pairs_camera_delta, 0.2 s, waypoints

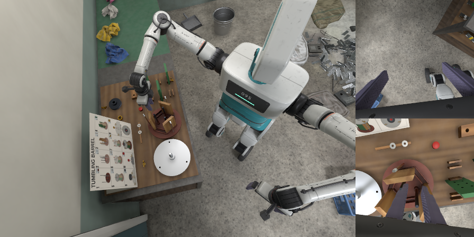R -161 -75 1086, 10 40 91, 11 -92 39, 31. L 376 353 818, 9 40 91, -76 -57 32, 128. Base. Camera 1163, -10 -40 -91

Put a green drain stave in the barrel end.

R: position x=-12 y=-35 z=+19 rotation rx=+1.5 ry=+5.8 rz=+14.8 | L: position x=+0 y=+0 z=+0 rotation rx=+0.0 ry=+0.0 rz=+0.0 | base forward=+0 left=+0 turn_left=+0.0
